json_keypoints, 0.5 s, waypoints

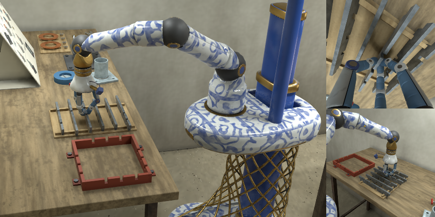R 574 -133 894, 0 0 -100, 99 -15 0, 1, tips 0 -16 145, 5 2 146, -5 2 146. Base. Camera 1055 1457 1780, -40 -79 -46, -90 42 5
{"arm": {"points": [573.7, -132.2, 1013.8, 563.4, -131.1, 893.8, 584.6, -134.3, 893.9], "thumb": [0.0, -15.6, 145.2], "index": [4.6, 2.1, 146.3], "middle": [-5.1, 2.1, 145.7]}, "base": [0.0, 0.0, 0.000]}

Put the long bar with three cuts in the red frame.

{"arm": {"points": [572.2, -112.7, 1069.3, 546.0, -114.9, 949.1, 599.7, -111.5, 949.4], "thumb": [0.0, 10.5, 128.5], "index": [-28.2, -16.0, 112.7], "middle": [26.8, -15.9, 114.8]}, "base": [0.0, -0.1, 0.000]}
